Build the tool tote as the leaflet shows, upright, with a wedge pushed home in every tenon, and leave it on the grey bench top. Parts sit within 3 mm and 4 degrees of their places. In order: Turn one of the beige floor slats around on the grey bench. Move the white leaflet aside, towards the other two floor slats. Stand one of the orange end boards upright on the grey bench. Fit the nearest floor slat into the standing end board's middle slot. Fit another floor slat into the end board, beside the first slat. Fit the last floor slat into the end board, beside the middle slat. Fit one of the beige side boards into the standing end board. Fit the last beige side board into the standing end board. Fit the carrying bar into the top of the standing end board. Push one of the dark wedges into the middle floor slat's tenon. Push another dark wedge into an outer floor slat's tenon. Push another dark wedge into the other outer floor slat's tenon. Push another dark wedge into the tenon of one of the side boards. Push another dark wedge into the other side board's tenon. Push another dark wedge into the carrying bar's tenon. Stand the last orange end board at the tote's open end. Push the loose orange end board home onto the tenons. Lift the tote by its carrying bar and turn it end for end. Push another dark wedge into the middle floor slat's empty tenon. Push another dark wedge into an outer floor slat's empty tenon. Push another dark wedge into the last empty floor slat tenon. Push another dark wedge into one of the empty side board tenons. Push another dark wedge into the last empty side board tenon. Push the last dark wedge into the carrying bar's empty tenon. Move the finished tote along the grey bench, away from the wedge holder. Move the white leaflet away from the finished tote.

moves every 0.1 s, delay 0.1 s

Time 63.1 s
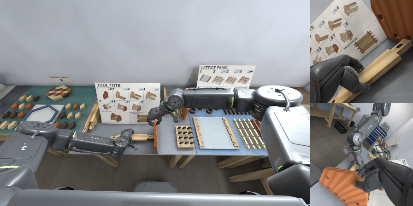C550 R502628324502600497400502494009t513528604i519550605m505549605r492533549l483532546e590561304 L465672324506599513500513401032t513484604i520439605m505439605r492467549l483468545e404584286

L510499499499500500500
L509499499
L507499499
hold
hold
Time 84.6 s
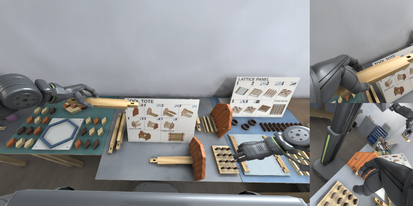C550 R598628282502600497400502494030t512518605i520560605m505560605r492534555l482533550e631546225 L439583326543590500499500400032t513483604i520439605m505439605r492467549l483468545e373547243

hold
hold
hold
hold
hold
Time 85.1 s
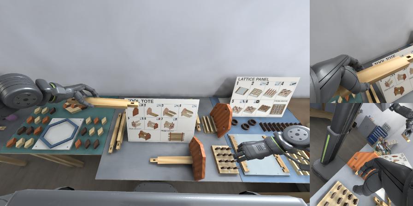C550 R598628282502600497400502494030t512518605i520560605m505560605r492534555l482533550e631546225 L439584326543590500499500400032t513483604i520439605m505439605r492467549l483468545e373547242

hold
L511499502
L525500506
L542500510
L555499513
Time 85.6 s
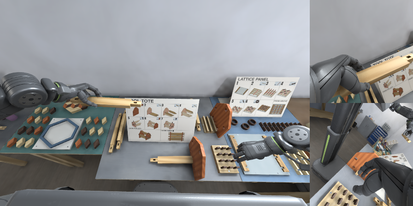C550 R598628282502600497400502494030t512518605i520560605m505560605r492534555l482533550e631546226 L445584328543590500499500400032t513483604i520439605m505439605r492467549l483468545e374546250

L564499514
L568500514500501499500
L568506511e531490569
L565514506e536496565
L556529496e532505553
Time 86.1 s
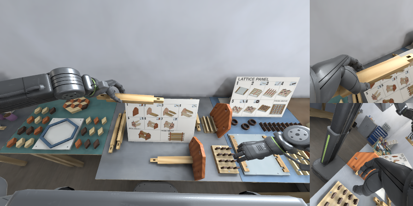C550 R598628282502600497400502494030t512518605i520560605m505560605r492534555l482533550e631546225 L468585333543590499499499400032t513483604i520439605m505439605r492467549l483468545e380542271

L546543487e529518543
L535554479501501499500e523528530
L527559475
L523561472
L521562471
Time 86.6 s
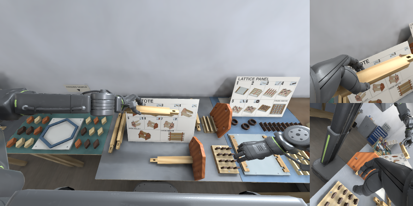C550 R598628282502600497400502494030t512518605i520560605m505560605r492534555l482533550e631546225 L486606327544590499498500400032t513483604i520439605m505439605r492467549l483468545e393552290

L521562471e521546511
L520562472e523546508
L520562471500501499500e524546505
L520562471e525548501
L520562471e526548498
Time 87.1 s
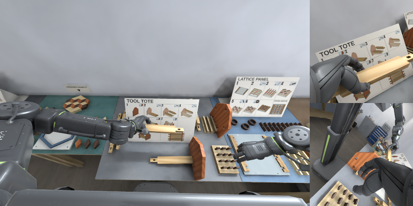C550 R598628282502600497400502494030t512518605i520560605m505560605r492534555l482533550e631546225 L495631316544590499497500400032t513483604i520439605m505439605r492467549l483468545e402571294

L520562472e527548495
L520562473e528547492
L519561474500501500500e528544489
L517556477e527539488
L515552481e525533488
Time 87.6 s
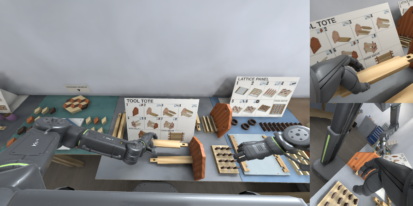C550 R598628282502600497400502494030t512518605i520560605m505560605r492534555l482533550e631546225 L503654307544590498496500400032t513483604i520439605m505439605r492467549l483468545e411586292

L511545488e522527489
L508537493e518520491
L504524497
hold
hold
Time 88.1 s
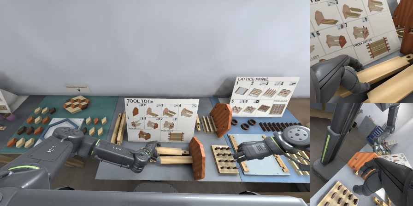C550 R598629282502600497400502494030t512518605i520560605m505560605r492534555l482533550e631546226 L507670303544590498496500400032t513483604i520439605m505439605r492467549l483468545e420597288

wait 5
L499500500
hold
hold
hold
L499499499500500498500
L500499499500499496500
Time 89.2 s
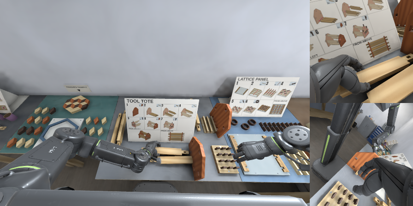C550 R598629282502600497400502494030t512518605i520560605m505560605r492534555l482533550e631546226 L507671303544590498496500400032t513483604i520439605m505439605r492467549l483468545e420598287

L499499500500499494500
L499500500500499493500
hold
hold
hold
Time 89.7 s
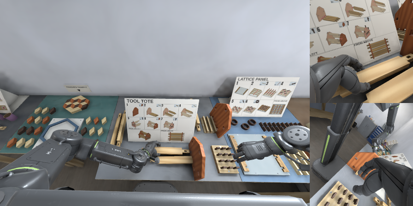C550 R598629282502600497400502494030t512518605i520560605m505560605r492534555l482533550e631546226 L508671304550586498497500400032t513483604i520439605m505439605r492467549l483468545e418599286

hold
L503499498500500499500
L507499498
L509499498
L508500498
L507500499
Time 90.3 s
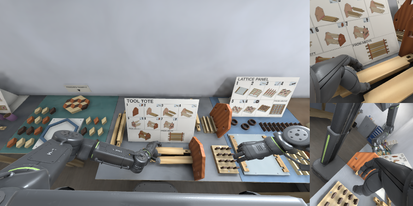C550 R598629282502600497400502494030t512518605i520560605m505560605r492534555l482533550e631546226 L510671303551586498497500400032t513483604i520439605m505439605r492467549l483468545e420599285

L506499499
L505499499
hold
hold
L499499499
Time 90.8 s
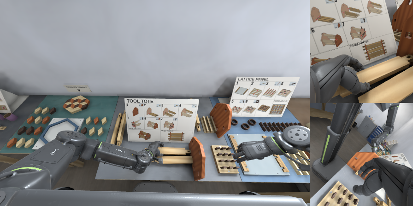C550 R598629282502600497400502494030t512518605i520560605m505560605r492534555l482533550e631546226 L512671303551586498497500400032t513483604i520439605m505439605r492467549l483468545e422600286

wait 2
L504499499e506500504
L510499499e510502504
L515499498e514503504
L516499498e515504503
L516499498e515504502
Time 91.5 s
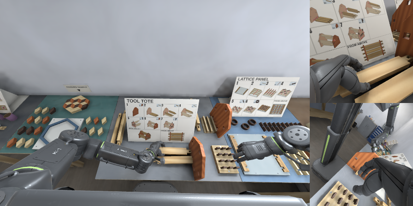C550 R598628282502600497400502494030t512518605i520560605m505560605r492534555l482533550e631546225 L515671303551586498497500400032t512483604i520439605m505439605r492467549l483468545e424601287

L515499498e515504502
L511499498
hold
hold
hold
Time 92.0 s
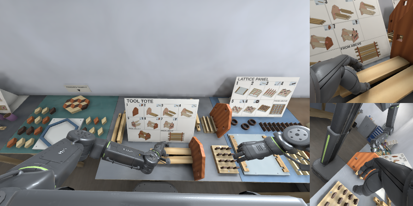C550 R597629282502600497400502494030t512518605i520560605m505560605r492534555l482533550e631546225 L521671303551586498497500400032t512483604i520439605m505439605r492467549l483468545e429602287

hold
Lt501483496i499509498m500508497
Lt499500500i500501500m500501500
Lt500501500i500499500m500499500
Lt500501500i500498500m500498500
Lt500501500i500497500m500498500
Lt500502500i500497500m500497500
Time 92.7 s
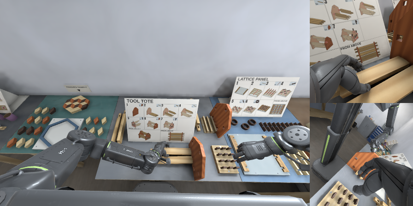C550 R598629282502600497400502494030t512518605i520560605m505560605r492534555l482533550e631546226 L521671303551586498497500400036t512486605i520437605m505437605r492467549l483468545e429602287

Lt501504500i500496500m500495500r500500502l500500501
Li500498500m500497500r500500503
Lm500499500l500499503
Lt500501500l500500503
Lr500500502
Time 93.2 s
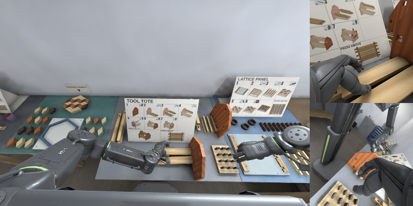C550 R598629282502600497400502494030t512518605i520560605m505560605r492534555l482533550e631546226 L521671303551586498497500400043t513489605i520433605m505433605r492467552l483467547e429602287

Lt500499500
Lr499500502l500500501
hold
hold
R501495501500504501500 L499490499r500499501
R504491503500509503500 L497480499
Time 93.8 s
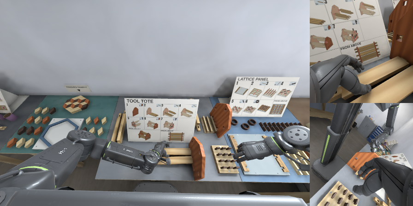C550 R597628282502600497400502494030t512518605i520560605m505560605r492534555l482533550e631546226 L521671303551586498497500400042t513488605i520433605m505433605r491467554l482467550e429602287

R508485505501514505500 L489469498e484487508
R511481506501519507500 L478463496e474482507
R513478507502522508500 L462464493e459477502
R514476508502523509500 L446469491e447473493
R514476508503523509500 L436475489e439470485
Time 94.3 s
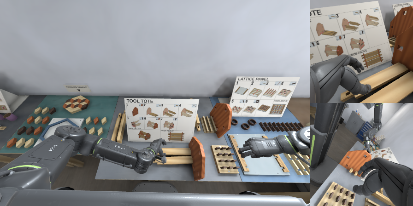C550 R602621285492600499402492520030t512518605i520560605m505560605r492534555l482533550e629545218 L510657301551586498497500400042t513488605i520433605m505433605r492466555l482467550e417595288

R513476508504524508500 L431478488e436466477
R514476508504524508500 L429480488e436463470
R514476508505524508500 L429480488e437459463
R515477508505524507500 L429480488e440455456
R516479509506524507500 L429480487e444452448
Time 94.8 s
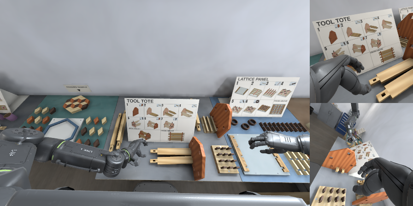C550 R607612289482598508414481547030t512518605i520560605m505560605r492534555l482533550e627545211 L486650297551586498497500400042t513488605i520433605m505433605r492466555l482467550e396583280

R517482510506524507500 L429480487e450448443
R519487512507524506500 L428481487
R521492513507524506500 L429481487
R522496514507524505500 L429481487
R523498513507524505500e493517488 L429480488
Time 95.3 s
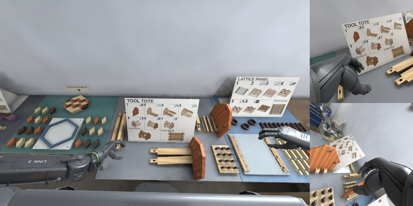C550 R616606295478595524439468573030t512518605i520560605m505560605r492534555l482533550e624546203 L455641292551586499497500400042t513488605i520433605m505433605r492466555l482467550e375559251

R522499513508523504500e492521487 L429480488
R519500512507520503500e493521490 L429480488500500500500
R515500510506516502500e493519490 L429481488
R510500506504510501500 L429482487
R505500503 L432483487
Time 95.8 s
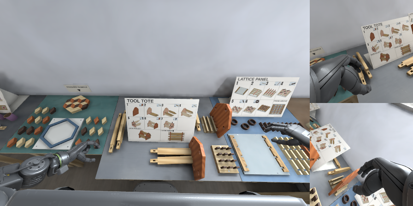C550 R623606301482591537460459582030t512518605i520560605m505560605r492534555l482533550e622553200 L429634289551586499497501400042t513488605i520433605m505433605r492466555l482467550e373545227

L441485488
L453487491
L470492495
hold
hold
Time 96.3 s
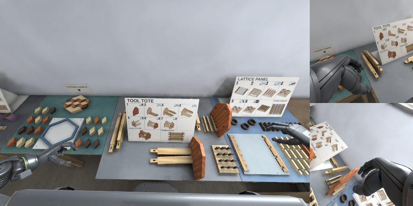C550 R624606301483591538463458583030t512518605i520560605m505560605r492534555l482533550e621555199 L408628285552586499497500400042t513488605i520433605m505433605r492466555l482467550e380544206

hold
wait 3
R499500501
L501500501
hold
hold
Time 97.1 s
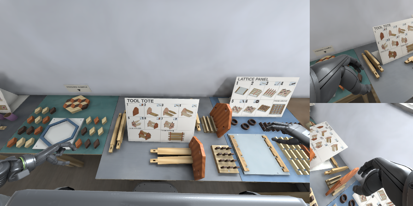C550 R624606301483591538463458583030t512518605i520560605m505560605r492534555l482533550e622555199 L408628285551586499497500400042t513488605i520433605m505433605r492466555l482467550e380544206

L500500500
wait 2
B502499504
B507494515
B515488530
B523483545
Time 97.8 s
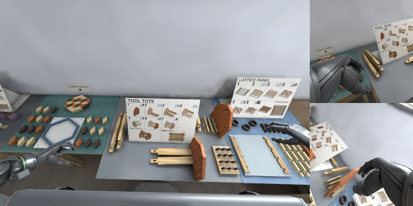C550 R624606302483591539462458583030t512518605i520560605m505560605r492534555l482533550e622555200 L409628285552586499497500400042t513488605i520433605m505433605r492466555l482467550e381544207

B530479556
B534477565
R501501503 B536475569
B536475569
B534477565
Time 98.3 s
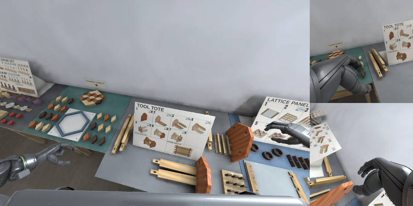C550 R623606301482591538463458583030t512518605i520560605m505560605r492534555l482533550e623555204 L408628285551586499497500400042t513488605i520433605m505433605r492466555l482467550e381544204

B529480558
B523483546
B516488532
B508494516
hold
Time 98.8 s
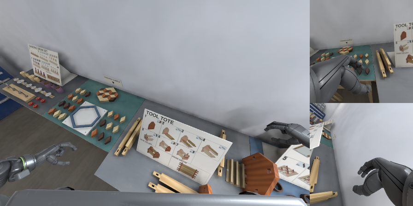C551 R623607301482591538463458583030t512518605i520560605m505560605r492534555l482533550e621554198 L408628284551586498497500400042t513488605i520433605m505433605r492466555l482467550e379544204

hold
hold
hold
hold
hold
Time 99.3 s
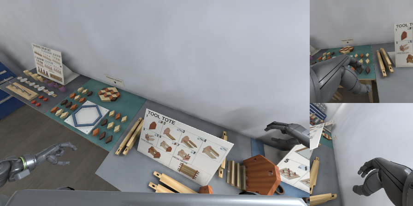C550 R624606302483591538463458583030t512518605i520560605m505560605r492534555l482533550e622555200 L408628285551586499497500400042t513488605i520433605m505433605r492466555l482467550e380544207

hold
hold
R494499501500496499500i500501501m500501500
R488499504499491498500t500494500i500507501m500507500
R481500508498485497500t500488500i500512500m500512500
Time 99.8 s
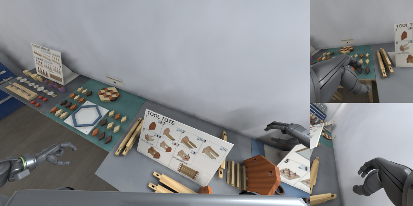C550 R623606302482591538462458582030t512518605i520560605m505561605r492534555l482533550e622555200 L408628285551586499497500400042t513488605i520433605m505433605r492466555l482467550e380544206

R476500511497480497500t500488500i500512500m500512500
R472500513497477496500
R470499513498475496500
R470499513498475495500
R469500513498475495500
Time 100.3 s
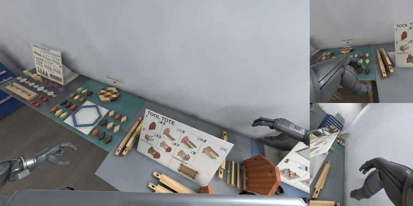C550 R614606305478593530439463570056t512505605i520574606m505574606r492534555l482533550e626553208 L408628285551586499497500400042t513488605i520433605m505433605r492466555l482467550e380544206

R470502513499475495500
R470505512499475495500
R472511511499475495500
R474516510500475495500
R478521509500475495500
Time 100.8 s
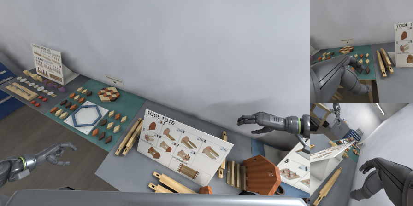C550 R601608310476595520416469545057t512505605i520574606m505574606r492534555l482533550e630552223 L408628285551586499497500400042t513488605i520433605m505433605r492466555l482467550e380544206

R480524508501475494500
R482526507501475494500
R483528506501475494500
R484528506502475495500
R484529505502475495500
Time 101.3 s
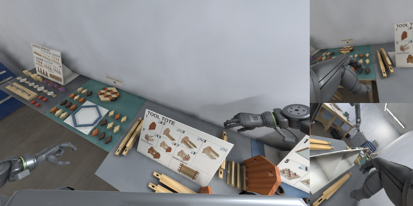C550 R593618313478597512404476513057t512505605i520574606m505574606r492534555l482533550e632550241 L408628285551586499497500400042t513488605i520433605m505433605r492466555l482467550e380544206

R485528505503475495500
R485529505503475495500
R486529505504475495500e489511538
R485529505504475496500
R485529504504475496500
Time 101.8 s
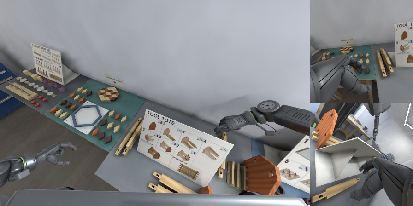C550 R587631315481598508405483474057t512505605i520574606m505574606r492534555l482533550e628552262 L408628285551586499497500400042t513488605i520433605m505433605r492466555l482467550e380544206

R485528504504475496500
R486528504505475496500
R486528505505475497500
R486529504505475497500
R486529504505475497500
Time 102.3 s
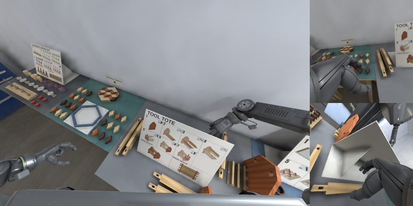C550 R582641317482598508418489444057t512505605i520574606m505574606r492534555l482533550e622556273 L408628285551586499497500400042t513488605i520433605m505433605r492466555l482467550e380544206

R486529504505475497500
R486529504505475498500e476514528
R487529504506476499500
R488530503506477499500
R490531502504482499500
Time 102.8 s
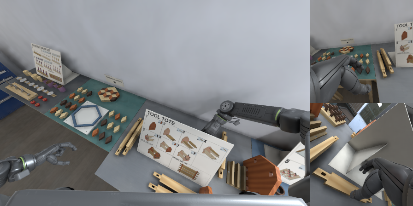C550 R576654319482598508442496419057t512505605i520574606m505574606r492534555l482533550e613563284 L408628284551586499497500400042t513488605i520433605m505433605r492466555l482467550e380544205

R494530501503489499500
R497521500
R499512499501498500500
R500504499
hold
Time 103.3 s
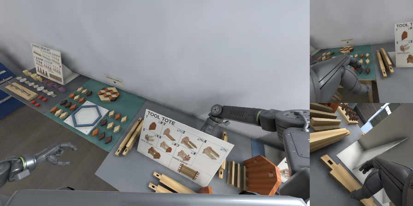C550 R573664320481598509456500410057t512505605i520574606m505574606r492534555l482533550e607570289 L408628284551586499497500400042t513488605i520433605m505433605r492466555l482467550e380544205

hold
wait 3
R501499498
hold
hold
R501500499
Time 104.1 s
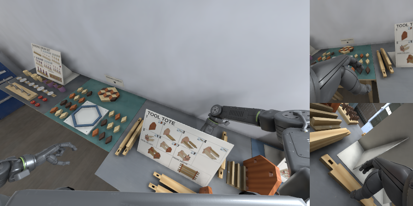C550 R573664320481598509456500410057t512505605i520574606m505574606r492534555l482533550e607570289 L408628284551586499497500400042t513488605i520433605m505433605r492466555l482467550e380544205

hold
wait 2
R500507499
R500515498
R500521498e488513505
R500522498
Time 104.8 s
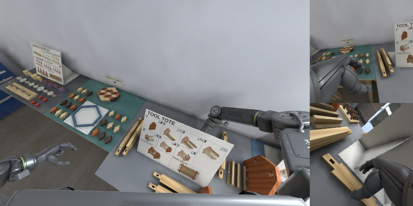C550 R574667320481598509456499410057t512505605i520574606m505574606r492534555l482533550e606571289 L408628284551586499497500400042t513488605i520433605m505433605r492466555l482467550e380544205

R500520499
R500518499
R500512499
hold
hold
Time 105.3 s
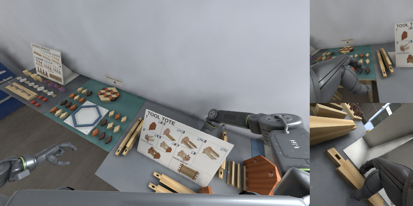C550 R573675320481598509456499410057t512505605i520574606m505574606r492534555l482533550e601577290 L408628284551586499497500400042t513488605i520433605m505433605r492466555l482467550e380544205

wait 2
Rt500504500i500497500m500495500
hold
Rm500495500
Rt500503500i500497500m500495500
Rt500503500i500497500m500495500
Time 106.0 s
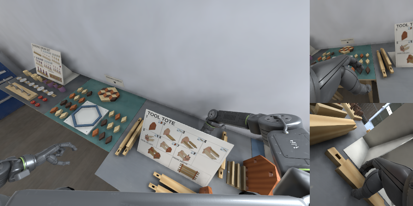C550 R573675320481598509456500410049t512508605i520571606m505569606r492534555l482533550e601577290 L408628284551586499497500400042t513488605i520433605m505433605r492466555l482467550e380544205

Rt500503500i500497500m500495500
Rt500504500i500496500m500494500
Rt500504500i500495500m500494500
Rt500504500i500495500m500494500
Rt500501500i500494500m500499500
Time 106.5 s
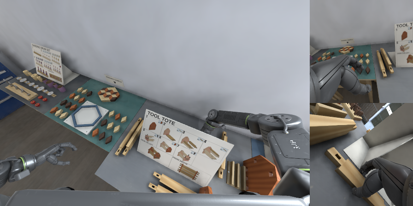C550 R573675320481598509456500410038t513513605i520565606m505561606r492534555l482533550e601577290 L408628284551586499497500400042t513488605i520433605m505433605r492466555l482467550e380544205

Rt500500499i500493499
Ri500493499
Rt500502500i500498500m500498499
Rt501515498i499495499m500492498r499500499l500500499
Rt502528494i498489497m500487495r500500497l500500498
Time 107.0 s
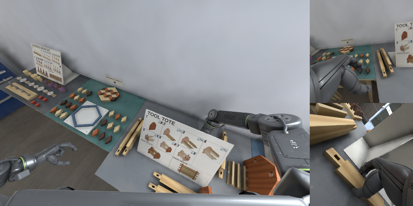C550 R573675320481598509456500410036t512511604i520559605m505561606r492534555l482533550e601577290 L408628284551586499497500400042t513488605i520433605m505433605r492466555l482467550e380544205

Rt503535489i498484495m500484494
Rt503533489l501500498
Rt503534489i498483495m499483493r500500498l501500498
Rt503533489r500500498
Rr500500498l500500498
